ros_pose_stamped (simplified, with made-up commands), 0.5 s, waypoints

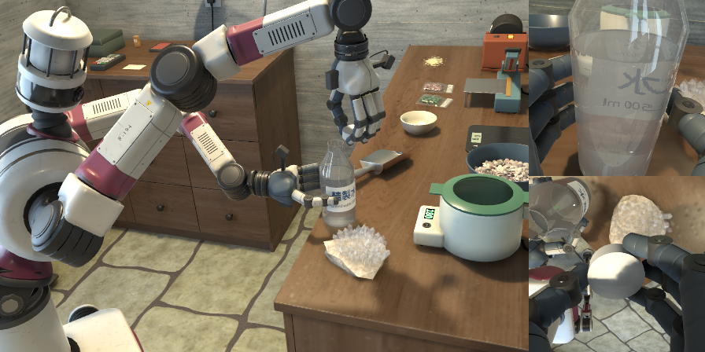R 711 -371 258, 0 0 -100, 12 -99 0, 37, tips 0 -29 144, 23 14 146, 0 26 147, -23 13 146. L 726 -275 80, 70 -71 -1, -71 -70 0, 65, tips 0 45 145, 23 -38 146, 0 -38 146, -23 -38 146. Camera 133 -1169 719, 38 79 -48, 87 -48 -10
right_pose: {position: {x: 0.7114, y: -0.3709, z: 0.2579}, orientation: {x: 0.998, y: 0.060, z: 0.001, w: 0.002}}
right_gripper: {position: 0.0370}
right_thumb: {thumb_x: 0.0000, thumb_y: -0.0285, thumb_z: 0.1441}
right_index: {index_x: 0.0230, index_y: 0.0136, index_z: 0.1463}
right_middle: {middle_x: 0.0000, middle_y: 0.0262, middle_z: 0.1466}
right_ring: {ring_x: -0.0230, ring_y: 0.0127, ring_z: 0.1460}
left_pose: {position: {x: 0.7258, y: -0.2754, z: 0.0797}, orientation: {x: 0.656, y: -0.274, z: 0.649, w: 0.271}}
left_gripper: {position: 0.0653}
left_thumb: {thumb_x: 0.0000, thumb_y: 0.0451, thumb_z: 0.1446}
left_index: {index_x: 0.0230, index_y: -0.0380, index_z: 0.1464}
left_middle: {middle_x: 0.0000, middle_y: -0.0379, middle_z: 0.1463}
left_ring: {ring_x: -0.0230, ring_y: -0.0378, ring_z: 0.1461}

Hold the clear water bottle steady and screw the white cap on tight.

right_pose: {position: {x: 0.7137, y: -0.2905, z: 0.2554}, orientation: {x: 0.982, y: 0.190, z: -0.001, w: 0.001}}
right_gripper: {position: 0.0225}
right_thumb: {thumb_x: 0.0000, thumb_y: -0.0062, thumb_z: 0.1360}
right_index: {index_x: 0.0230, index_y: 0.0017, index_z: 0.1413}
right_middle: {middle_x: 0.0000, middle_y: 0.0123, middle_z: 0.1431}
right_ring: {ring_x: -0.0230, ring_y: 0.0008, ring_z: 0.1414}
left_pose: {position: {x: 0.7264, y: -0.2752, z: 0.0796}, orientation: {x: 0.657, y: -0.274, z: 0.648, w: 0.271}}
left_gripper: {position: 0.0507}
left_thumb: {thumb_x: 0.0000, thumb_y: 0.0188, thumb_z: 0.1406}
left_index: {index_x: 0.0230, index_y: -0.0251, index_z: 0.1441}
left_middle: {middle_x: 0.0000, middle_y: -0.0249, middle_z: 0.1444}
left_ring: {ring_x: -0.0230, ring_y: -0.0237, ring_z: 0.1442}
